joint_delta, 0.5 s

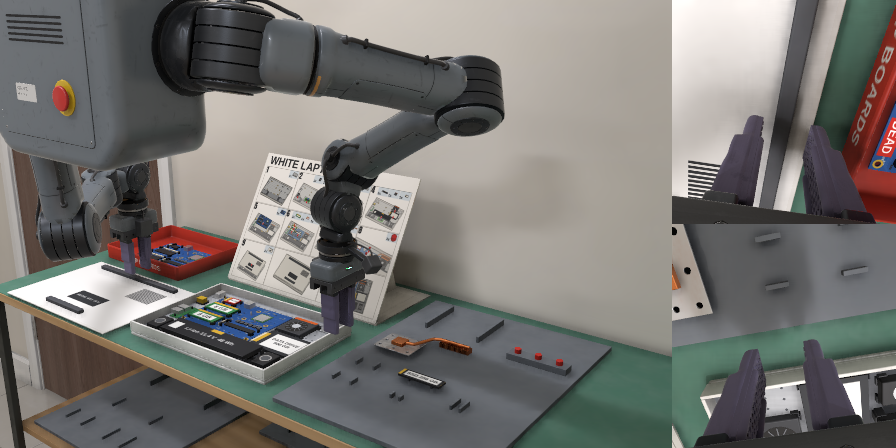R joints 77 35 -118 113 -61 -24 74, 331 -163 72, 0 0 -100, -100 -3 0, 31. L joints 0 -7 44 102 -39 -99 -96, 345 433 43, 0 0 -100, 100 0 0, 32. Torso joints 532. Base. Camera -691 -1025 671, 73 62 -30, 64 -77 -2

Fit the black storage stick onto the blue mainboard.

R526703454515571518298500 L500501499500500500501500 B500500500
